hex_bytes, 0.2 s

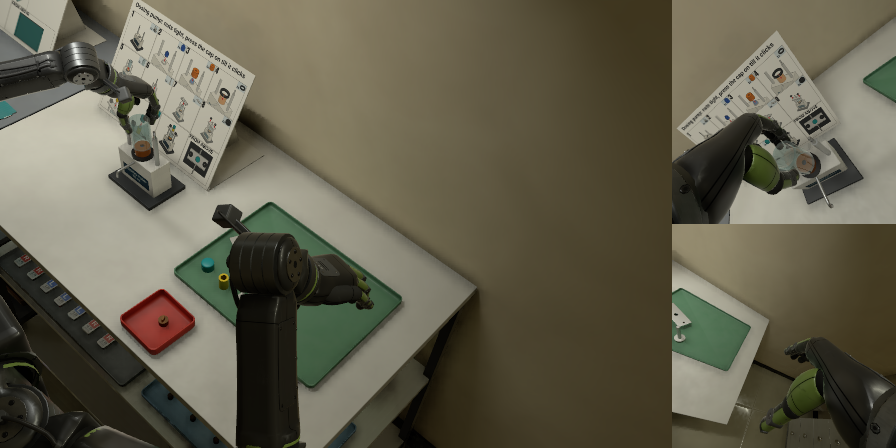R 60 789 558, 0 100 0, 76 0 65, 96, tips 15 -12 123, 21 106 124, 4 106 125, -13 107 122, -28 104 102. L -316 1030 1196, 0 100 0, -65 0 -76, 39, tips 15 -19 124, 24 -73 125, 7 -73 126, -10 -43 56, -22 -42 51. Base. Camera 2017, 8 74 67, 99 -11 0

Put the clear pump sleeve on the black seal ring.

80080080080080080000080080080080080080080080080080080080080080080080280583D800800800C03800800800800800800800800800800800800800800800800800800
